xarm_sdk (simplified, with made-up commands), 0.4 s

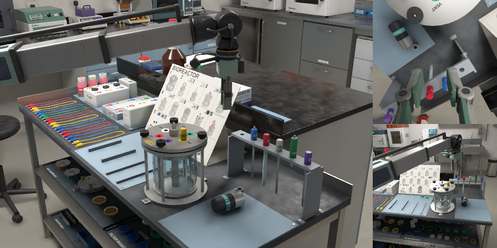R 792 -458 1074, 0 0 -100, 55 84 0, 32. Base. Camera -18 -1361 1501, 55 75 -38, 80 -60 -2
arm.set_servo_cartesian([791.6, -458.3, 1073.7, 179.9, -0.3, 146.6])
arm.set_gripper_position(279)
base.move(0.0, 0.0, 0.0)

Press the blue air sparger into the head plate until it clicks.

arm.set_servo_cartesian([866.5, -483.6, 1038.9, 179.7, 0.1, 164.0])
